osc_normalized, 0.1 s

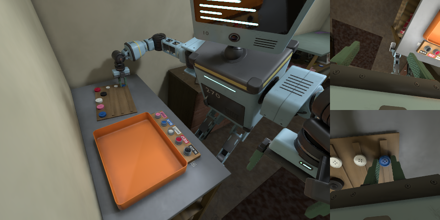R 368 -640 27, -1 -1 -100, -99 16 0, 27. L 461 363 299, 0 1 -100, 0 -100 -1, 110. Base. Camera 748 319 628, -48 -59 -65, -78 62 3

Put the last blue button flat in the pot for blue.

[0.003, 0.006, 0.037, 0.000, 0.000, 0.000, 0.61, 0.000, 0.000, 0.000, 0.000, 0.000, 0.000, -1.00, 0.000, 0.000, 0.000]
